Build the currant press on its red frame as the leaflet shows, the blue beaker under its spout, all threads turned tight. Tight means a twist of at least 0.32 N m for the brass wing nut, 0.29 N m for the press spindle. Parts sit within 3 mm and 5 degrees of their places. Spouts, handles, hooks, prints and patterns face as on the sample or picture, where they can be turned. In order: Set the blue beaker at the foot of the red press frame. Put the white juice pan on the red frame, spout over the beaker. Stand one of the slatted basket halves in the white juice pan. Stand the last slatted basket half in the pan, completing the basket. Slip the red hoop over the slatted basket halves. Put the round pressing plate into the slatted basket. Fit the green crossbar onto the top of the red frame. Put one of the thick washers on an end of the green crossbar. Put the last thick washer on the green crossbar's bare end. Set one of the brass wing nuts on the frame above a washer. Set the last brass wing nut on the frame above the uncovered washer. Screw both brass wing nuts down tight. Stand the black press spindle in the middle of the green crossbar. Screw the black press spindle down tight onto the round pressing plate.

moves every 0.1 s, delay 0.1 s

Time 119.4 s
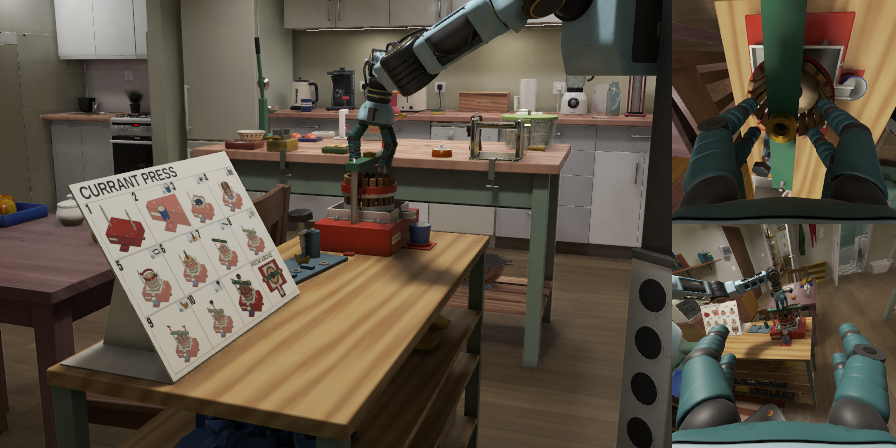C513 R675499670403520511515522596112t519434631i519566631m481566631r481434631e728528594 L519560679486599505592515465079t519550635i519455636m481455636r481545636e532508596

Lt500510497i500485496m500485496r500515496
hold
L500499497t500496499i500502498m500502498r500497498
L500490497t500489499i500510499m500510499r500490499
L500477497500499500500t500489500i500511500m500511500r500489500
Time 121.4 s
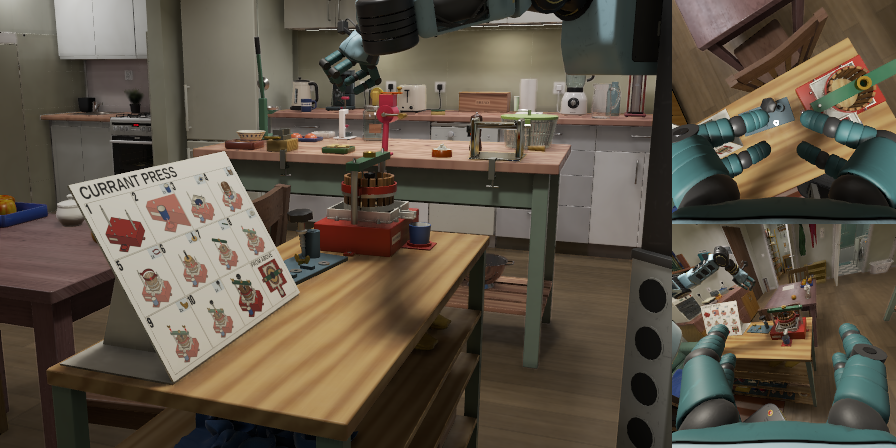C513 R675499670403520511515522596112t519434631i519566631m481566631r481434631e728527594 L501521637460587529574512567026t519522608i519479608m481479608r481521608e517491543

L488531466510488499500t500502501e518528479
L485542464510488499500e525534478
L484551467508490499500e524527482
L486564473505494499500e520519487
L488572481502497500500e512513495
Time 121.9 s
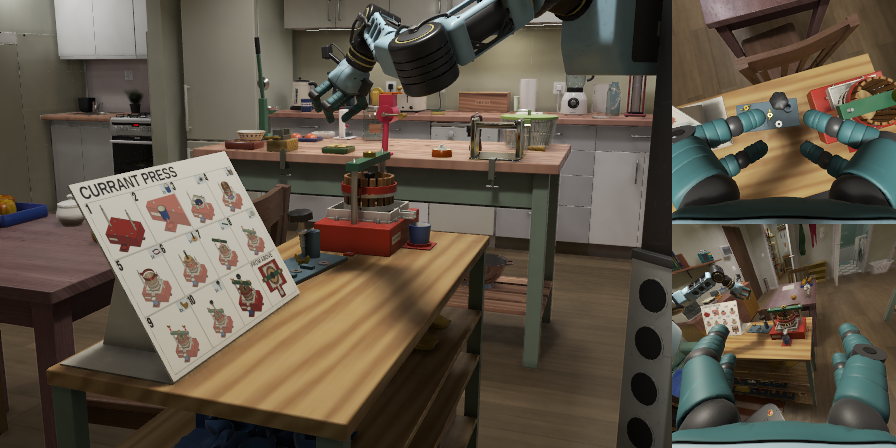C513 R675498670403520511515522596112t519434631i519566631m481566631r481434631e728527594 L494537623456584533560501580032t519524609i519476609m481476609r481524609e531506529

L490576488e506511503
L492577493500500500500e502513512
L493577497500501499500e501518519
L495577501e502524526
L496576504e505529532
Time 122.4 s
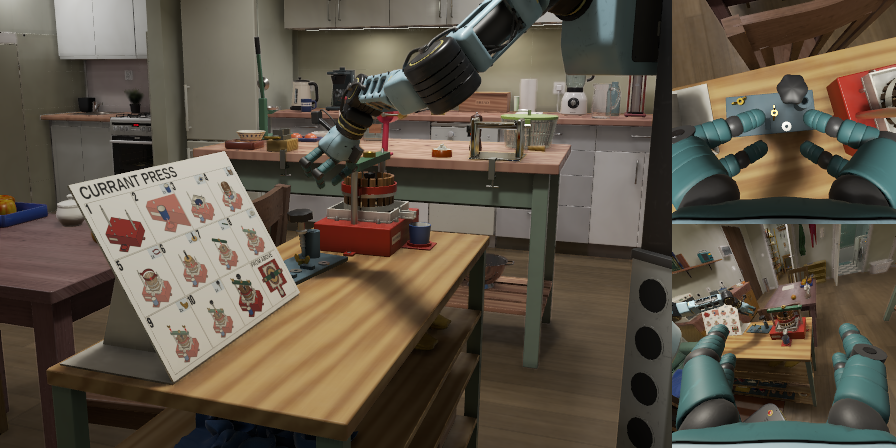C513 R675499670403520511515522596112t519434631i519566631m481566631r481434631e728527594 L489570619455584532558500581032t519524609i519476609m481476609r481524609e537513525

L497571507e507531535
L498564508500501500500e509530537
L498554508e508526535
L499543507
L499527505
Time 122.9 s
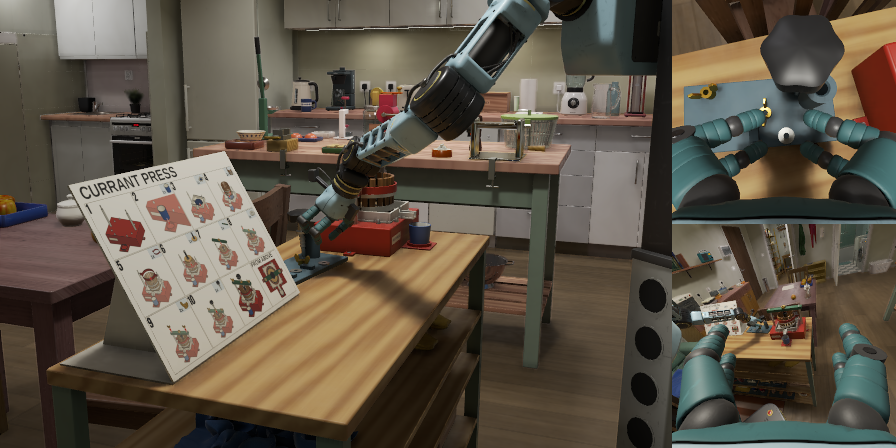C513 R675499670403520511515522596112t519434631i519566631m481566631r481434631e728527594 L487599622456584532558500581032t519524609i519476609m481476609r481524609e541523536

L500513503
hold
hold
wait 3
L499502499
L499503499
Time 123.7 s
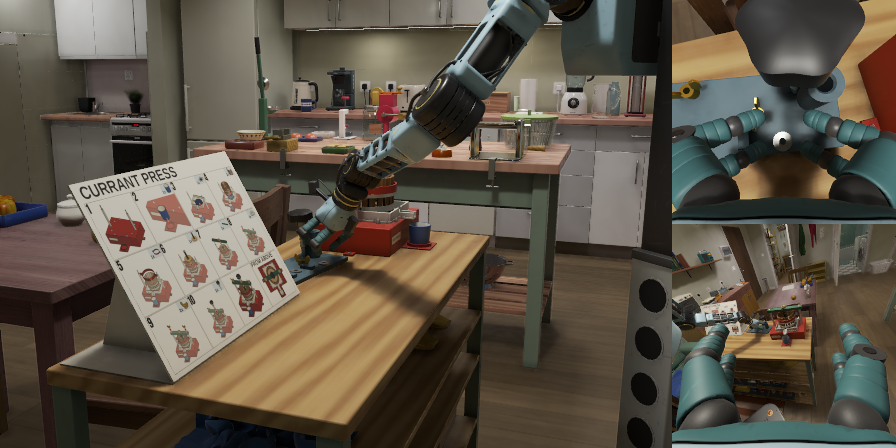C513 R675499670403520511515522596112t519434631i519566631m481566631r481434631e728528594 L487603623456584532559500581032t519524609i519476609m481476609r481524609e542526540

hold
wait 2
L499502498
L499504498
L499507498
L499508498
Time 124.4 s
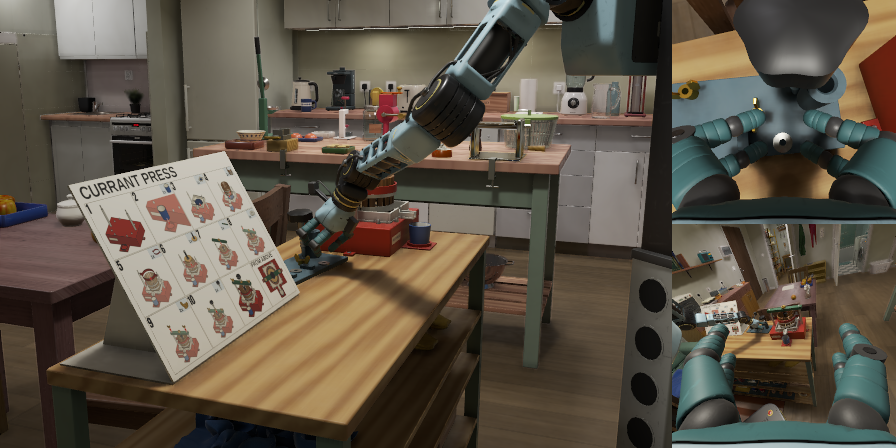C513 R675499670403520511515522596112t519434631i519566631m481566631r481434631e728528594 L487604623456584532559500581032t519524609i519476609m481476609r481524609e542527541

L499509498
L499508498
L499508498
L500508499
L500507499
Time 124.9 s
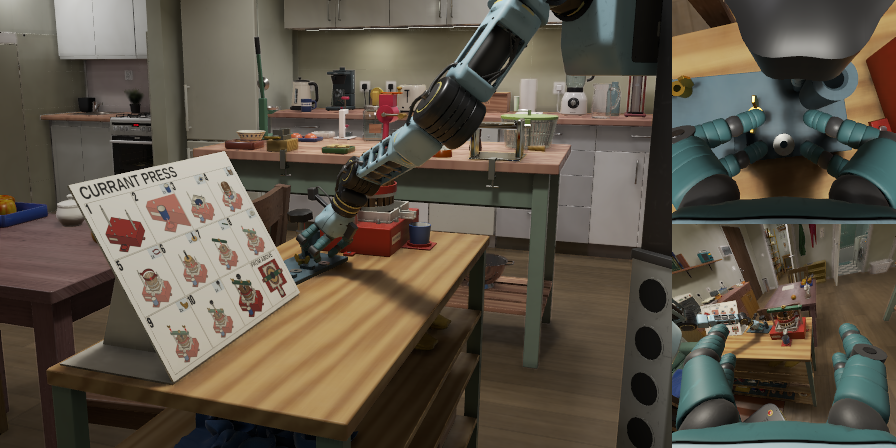C513 R675499670403520511515522596112t519434631i519566631m481566631r481434631e728528594 L487607623456584532559500581032t519524609i519476609m481476609r481524609e543528542

hold
hold
hold
Lt500495500i500505500m500505500r500495500
hold
Lt500495500i500505500m500505500r500495500
